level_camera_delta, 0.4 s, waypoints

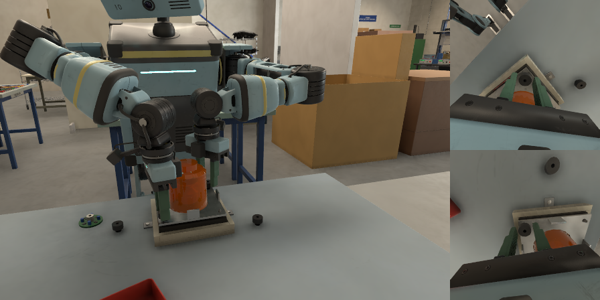R -141 331 586, 1 100 1, -39 -1 92, 33. L -51 330 744, -1 100 1, 80 1 -60, 33. Base. Camera 404, 0 31 95, 100 1 0

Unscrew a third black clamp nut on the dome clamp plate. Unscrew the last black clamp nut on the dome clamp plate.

R500500500500524500467 L500500500499524500467 B500500500
